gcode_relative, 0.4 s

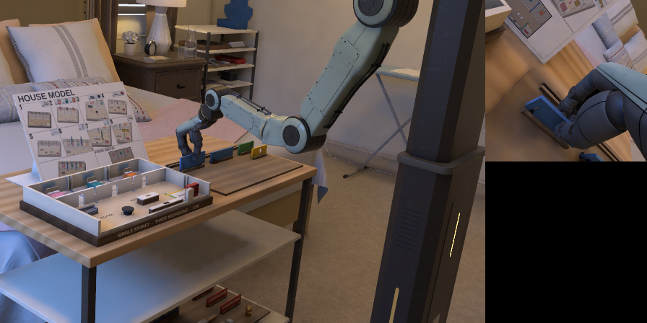R 730 -114 56, 1 -26 -96, 100 3 0, 1, tips 19 46 149, 31 66 151, 8 67 150, -13 49 71. Base. Camera -541 1330 658, 57 -77 -30, -78 -61 10

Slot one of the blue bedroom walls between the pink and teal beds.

G91 G1 X-0.1 Y0.1 Z16.9 A0.0 B0.0 C0.0 S0.0
M100 (ring) 0.0 0.8 -1.8
